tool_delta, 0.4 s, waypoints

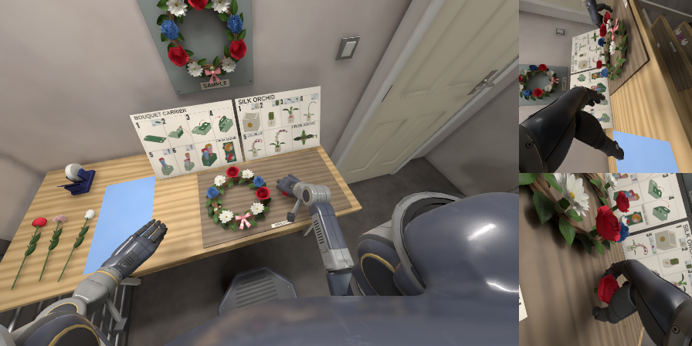R 129 678 373, 24 93 29, -77 0 64, 54, tips 15 12 124, 24 80 125, 6 81 125, -10 40 66, -21 39 59. L -357 574 135, -40 73 56, -75 9 -66, 96, tips 15 12 123, 21 -106 124, 4 -106 125, -13 -107 122, -28 -104 102. Base. Head -15 55. Camera 708, 0 82 57, 100 0 0

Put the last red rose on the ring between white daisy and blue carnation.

R500500500500500500476t500513500i500489500m500488500r500500500l500500500 L500500500 B500500500
